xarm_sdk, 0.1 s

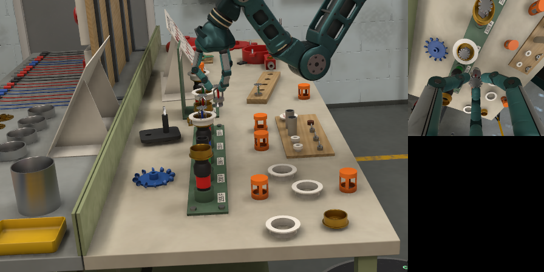R 485 145 230, 0 0 -100, -100 -3 0, 24, tips 0 -22 152, 17 10 151, -17 10 151. Base. Camera 346 1665 668, 11 -93 -35, -99 -9 -7
arm.set_servo_cartesian([484.6, 145.0, 229.6, 179.7, -0.2, -88.5])
arm.set_gripper_position(137)
arm.move_thumb(0.0, -21.6, 151.5)
arm.move_index(17.2, 9.9, 151.3)
arm.move_middle(-16.6, 9.6, 151.2)
base.move(0.0, 0.0, 0.0)

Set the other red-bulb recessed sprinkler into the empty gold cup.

arm.set_servo_cartesian([493.2, 200.8, 228.5, 180.2, -0.1, -81.0])
arm.set_gripper_position(51)
arm.move_thumb(0.0, -18.0, 150.2)
arm.move_index(12.2, 7.1, 149.2)
arm.move_middle(-11.6, 6.8, 149.1)
